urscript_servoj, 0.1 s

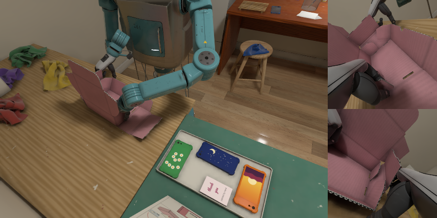R joints 16 10 -51 133 -38 -110 56, 388 -113 55, 19 -8 -98, 89 -40 20, 55, tips 15 -1 125, 15 95 125, 6 43 74. L joints 71 31 -75 77 96 -60 -55, 522 94 16, 1 0 -100, -1 100 0, 0, tips 13 -38 123, 20 -49 124, 4 -53 124. Torso joints 270. Base. Camera 879 546 664, -56 -36 -75, -48 87 -6
servoj([0.2768, 0.1692, -0.8881, 2.3162, -0.6648, -1.9264, 0.9859]) # right
rq_move(110) # right
set_thumb([0.015, -0.001, 0.125]) # right
set_index([0.015, 0.095, 0.125]) # right
set_middle([0.006, 0.043, 0.074]) # right
servoj([1.2402, 0.5449, -1.3091, 1.3525, 1.6804, -1.0456, -0.9581]) # left
rq_move(255) # left
set_thumb([0.013, -0.038, 0.123]) # left
set_index([0.020, -0.049, 0.124]) # left
set_middle([0.004, -0.053, 0.124]) # left
set_torso([0.270])
set_base([0.000, 0.000, 0.0000])

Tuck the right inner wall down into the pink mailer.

servoj([0.2960, 0.0651, -0.8656, 2.2255, -0.7558, -1.9524, 0.9829]) # right
rq_move(109) # right
set_middle([0.006, 0.043, 0.075]) # right
servoj([1.2189, 0.5332, -1.3148, 1.3173, 1.6821, -1.0373, -0.9890]) # left
set_thumb([0.018, -0.054, 0.117]) # left
set_index([0.020, -0.039, 0.120]) # left
set_middle([0.005, -0.049, 0.123]) # left
